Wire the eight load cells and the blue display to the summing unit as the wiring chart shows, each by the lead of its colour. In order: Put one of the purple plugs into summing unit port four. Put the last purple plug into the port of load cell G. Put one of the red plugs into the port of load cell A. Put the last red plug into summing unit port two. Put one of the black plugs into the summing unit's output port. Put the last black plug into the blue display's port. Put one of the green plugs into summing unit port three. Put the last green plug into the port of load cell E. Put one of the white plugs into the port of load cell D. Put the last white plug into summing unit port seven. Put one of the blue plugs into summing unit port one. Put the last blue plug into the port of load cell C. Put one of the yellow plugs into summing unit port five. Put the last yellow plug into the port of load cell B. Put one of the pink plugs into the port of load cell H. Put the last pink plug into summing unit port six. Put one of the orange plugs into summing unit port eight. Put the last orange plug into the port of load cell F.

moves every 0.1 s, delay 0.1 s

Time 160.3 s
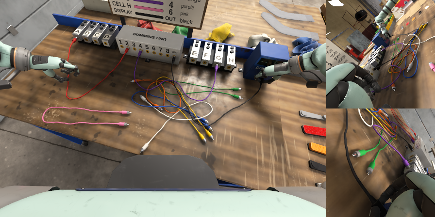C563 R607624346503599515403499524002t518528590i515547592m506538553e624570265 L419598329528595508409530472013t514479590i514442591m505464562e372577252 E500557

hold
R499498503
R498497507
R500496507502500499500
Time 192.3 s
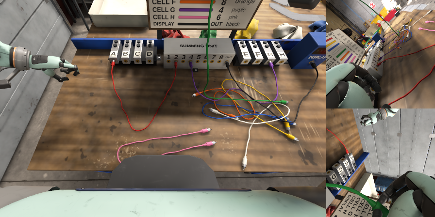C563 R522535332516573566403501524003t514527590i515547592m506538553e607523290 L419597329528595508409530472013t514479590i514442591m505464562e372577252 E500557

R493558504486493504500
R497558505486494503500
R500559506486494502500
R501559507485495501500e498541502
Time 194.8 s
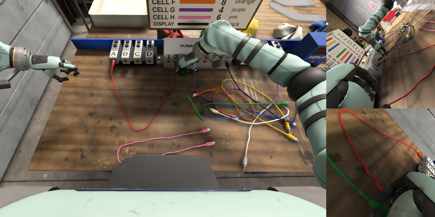C563 R523620351509600500400509501003t514527590i515547592m506538553e591570300 L419597329529595508409530472013t514479590i514442591m505464562e372577252 E500557

hold
hold
hold
R501501509498500500500
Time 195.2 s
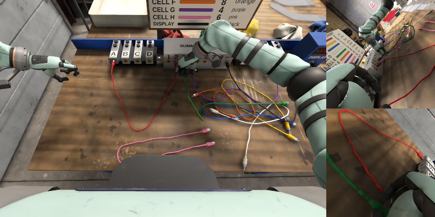C563 R523620351509600500400509501003t514527590i515547592m506538553e591570300 L419597329529595508409530472013t514479590i514442591m505464562e372577252 E500557

R501504520497501499500
R500504524497501499500
R500503523497501500500
R500501519
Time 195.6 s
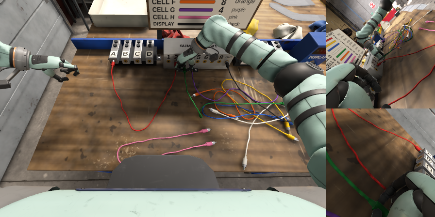C563 R523622359510599495401510501003t514527590i515547592m506538553e583570303 L419597329528595508409530472013t514479590i514442591m505464562e372577252 E500557

R500499513
R501498510
R502498508
R502499510
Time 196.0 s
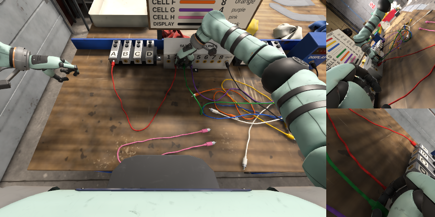C563 R523622366510599494400510501003t515527590i516547592m506538553e575569306 L419597329528595509409530472013t514479590i514442591m505464562e372577252 E500557

R502499513
R502499511t500520488i504482486
hold
hold
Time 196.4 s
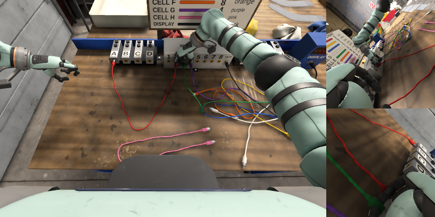C563 R523622369510599495400510501002t520528590i516547592m506538553e571568309 L420597330529595509409530472013t514479590i514442591m505464562e372577254 E500557

hold
hold
hold
R502499501
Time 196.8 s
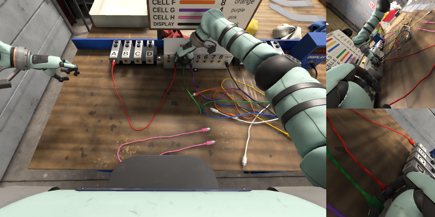C563 R523622369510599495400510501002t520528590i516547592m506538553e571568309 L420597330529595509409530472013t514479590i514442591m505464562e372577254 E500557

R502499495499501500500
R502500491
R501499487
R500498484
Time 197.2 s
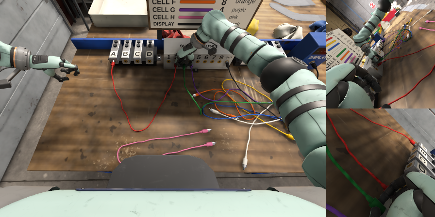C563 R523622365510599494401510502002t517528590i515547592m506538553e574569306 L420598329529595508409530472013t514479590i514442591m505464562e372577251 E500557

R500497482501500500500
R501495477502499500500
R501494473503499500500
R502494474503499500500t501519488
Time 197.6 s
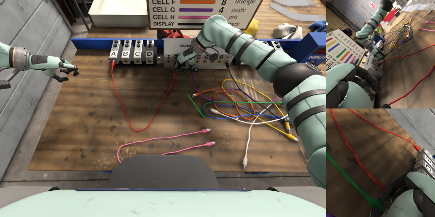C563 R523621357510599497401510501002t517528590i515547592m506538553e583570303 L419597329529595509409530472013t514479590i514442591m505464562e372577252 E500557

R502495477502499500500
R501496486501499501500
R501498495
R501499499500500500500
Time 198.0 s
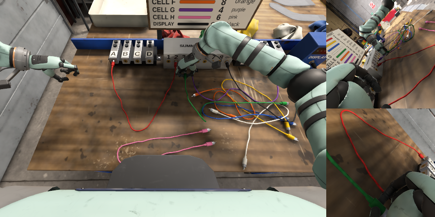C563 R523620350510600501400510501002t518528590i515547592m506538553e591571299 L419597329529595508409530472013t514479590i514442591m505464562e372577252 E500557

hold
hold
hold
hold
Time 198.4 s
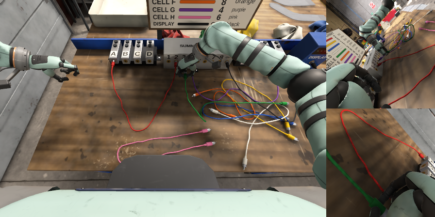C563 R523620350510599500401510501002t518528590i515547592m506538553e592571299 L419597329529595508409530472013t514479590i514442591m505464562e372577252 E500557

hold
hold
hold
hold
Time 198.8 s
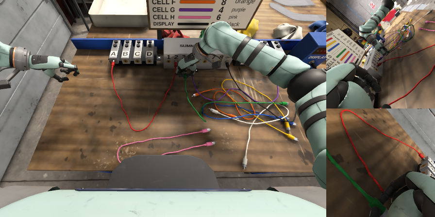C563 R523620350510599500401510501002t518528590i515547592m506538553e592571299 L419597329529595508409530472013t514479590i514442591m505464562e372577252 E500557

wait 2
R498499488500500502500
R495501476500500503500
R494503468500500504500
R493504464500500506500
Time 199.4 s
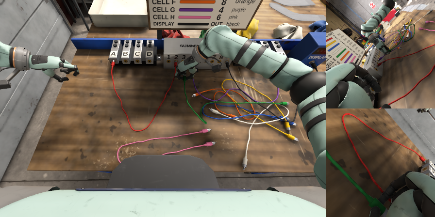C563 R522620345508600500400508501002t518528590i515547592m506538553e594572297 L419598329529595508409530472013t514479590i514442591m505464562e372577252 E500557

R494506467500500505500
R495510474499500504500
R497515484
R499517493
